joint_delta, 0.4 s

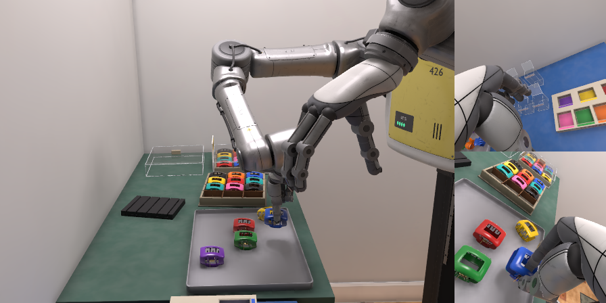R joints 88 33 -101 102 -81 97 18, 431 -114 89, 0 0 -100, -42 -91 0, 0, tips 17 39 134, 17 61 136, 7 49 68, -11 45 61. L joints 50 74 -21 132 70 -96 60, 567 320 365, 0 0 -100, -100 0 0, 104, tips 9 10 133, 25 -112 135, 7 -113 135, -11 -113 131. Torso joints 685. Base. Camera 887 803 566, -32 -90 -29, -94 34 -2

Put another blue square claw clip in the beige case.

R488663472588435482427500t501513496i501488496m500499500r500500500 L499501501500500500500500 B500500500
